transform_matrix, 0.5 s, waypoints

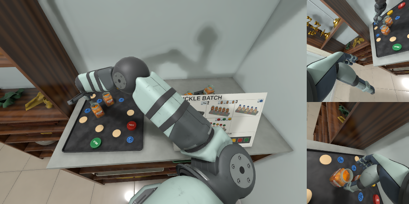R 675 -48 148, 0 0 -100, 100 5 0, 66, tips 13 0 105, 18 79 106, 3 79 105, -11 79 102. L 380 230 321, 0 0 -100, -100 0 0, 81, tips 13 10 103, 18 -89 104, 3 -89 105, -11 -90 102. Base. Head -39 49. Camera 115 -47 639, 51 -41 -75, -63 -78 0
right matrix: -0.053 0.999 -0.003 0.675 0.999 0.053 0.002 -0.048 0.002 -0.003 -1.000 0.148; gripper: 0.066; thumb: 0.013 0.000 0.105; index: 0.018 0.079 0.106; middle: 0.003 0.079 0.105; ring: -0.011 0.079 0.102
left matrix: -0.002 -1.000 0.000 0.380 -1.000 0.002 -0.002 0.230 0.002 0.000 -1.000 0.321; gripper: 0.081; thumb: 0.013 0.010 0.103; index: 0.018 -0.089 0.104; middle: 0.003 -0.089 0.105; ring: -0.011 -0.090 0.102
base: 0.000 0.000 0.000
head: -0.676 0.849

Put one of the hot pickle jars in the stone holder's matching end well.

right matrix: -0.036 0.999 -0.007 0.679 0.999 0.036 0.000 -0.053 0.000 -0.007 -1.000 0.063; gripper: 0.072; thumb: 0.013 -0.003 0.105; index: 0.018 0.082 0.105; middle: 0.003 0.082 0.105; ring: -0.011 0.082 0.102
left matrix: -0.002 -1.000 0.000 0.380 -1.000 0.002 0.000 0.230 0.000 0.000 -1.000 0.321
head: -0.674 0.849
